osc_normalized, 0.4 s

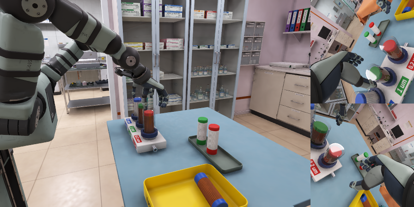R 480 -164 222, 0 0 -100, 98 18 0, 53, tips 13 6 105, 18 72 105, 3 72 105, -10 73 102. L 506 37 207, 0 0 -100, -92 38 0, 69, tips 13 1 104, 18 -80 105, 3 -80 105, -10 -80 102. Base. Camera 239 -758 438, 37 88 -31, 92 -39 -1

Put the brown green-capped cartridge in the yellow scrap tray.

[0.000, 0.000, 0.000, 0.000, 0.000, 0.000, -0.32, 0.000, 0.000, 0.000, 0.000, 0.000, 0.000, 0.000, 0.000, 0.000, 0.000, 0.000, 0.000, -0.010, 0.007, -0.250, 0.000, 0.000, 0.000, -0.47, 0.000, -0.022, 0.000, 0.000, 0.017, 0.000, 0.000, 0.024, 0.000, 0.000, 0.029, 0.000, 0.000, 0.000, 0.000]
